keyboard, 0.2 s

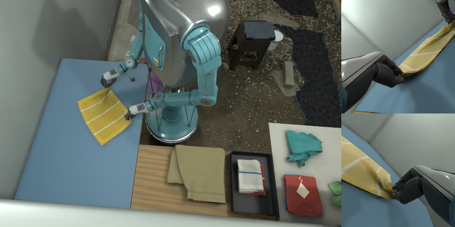R -385 1176 703, -48 85 -22, -77 -53 -34, 0, tips 15 32 124, 21 46 124, 4 45 125. L -218 1175 494, -49 85 -19, 79 53 30, 2, tips 14 -38 124, 21 -54 127, 5 -56 125. Base. Camera 1213, 2 92 40, 100 -2 0

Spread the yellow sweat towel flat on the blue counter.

R> d2 f2 w1 L> d1 f1 w1 x2
